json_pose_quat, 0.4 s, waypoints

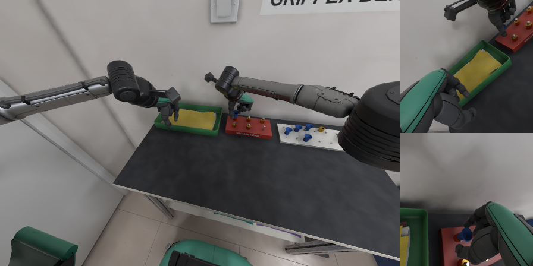R 667 -4 59, -1 -1 -100, 81 -58 0, 21, tips 15 21 124, 15 72 125, 6 43 74, -10 41 66, -21 39 60. L 493 217 129, 0 0 -100, -99 12 0, 12, tips 15 -27 124, 15 -66 126, 6 -43 74, -10 -40 66, -21 -39 60. Base. Head 14 35. Camera 173 22 445, 65 20 -73, 24 -97 -5
{"right": {"position": [0.667, -0.004, 0.059], "rotation": [0.002, 0.889, 0.457, -0.004], "gripper": 0.021, "thumb": [0.015, 0.021, 0.124], "index": [0.015, 0.072, 0.125], "middle": [0.006, 0.043, 0.074], "ring": [-0.010, 0.041, 0.066], "little": [-0.021, 0.039, 0.060]}, "left": {"position": [0.493, 0.217, 0.129], "rotation": [0.001, 0.662, -0.749, -0.002], "gripper": 0.012, "thumb": [0.015, -0.027, 0.124], "index": [0.015, -0.066, 0.126], "middle": [0.006, -0.043, 0.074], "ring": [-0.010, -0.040, 0.066], "little": [-0.021, -0.039, 0.060]}, "base": [0.000, 0.000, 0.000], "head": [0.248, 0.619]}

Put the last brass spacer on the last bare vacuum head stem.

{"right": {"position": [0.668, -0.004, 0.093], "middle": [0.006, 0.044, 0.074]}, "left": {"thumb": [0.015, -0.028, 0.124], "index": [0.015, -0.067, 0.125], "ring": [-0.010, -0.040, 0.065]}}
